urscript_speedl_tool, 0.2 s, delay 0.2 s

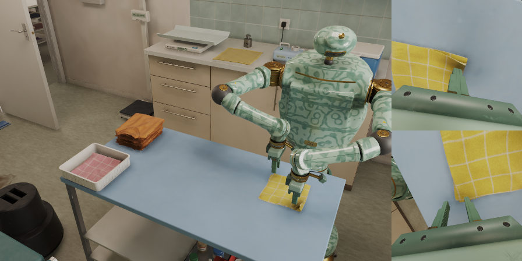R 345 957 1227, 4 100 -2, -49 0 -87, 36. L 383 968 1025, 0 100 2, -48 1 -88, 0. Base. Camera 1001, -1 52 85, 100 2 0

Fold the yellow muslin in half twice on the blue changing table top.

speedl(in_tool([0.000, 0.000, 0.000, 0.00, 0.00, 0.00]), a=5) # right
rq_move(171) # right
speedl(in_tool([0.055, 0.001, 0.014, 0.00, 0.00, 0.00]), a=5) # left
rq_move(254) # left
set_base([0.000, 0.000, 0.00])
